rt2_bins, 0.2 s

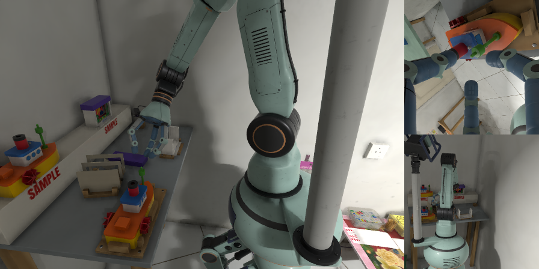R 318 27 165, 16 62 -77, -79 -39 -47, 38, tips 0 -28 147, 24 13 146, -23 13 146. Base. Camera 111 515 495, 8 -88 -46, -99 -11 5

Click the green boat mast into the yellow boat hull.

0 128 126 155 127 114 123 124 128 120 128 134 131 128 122 132 128 128 128 128
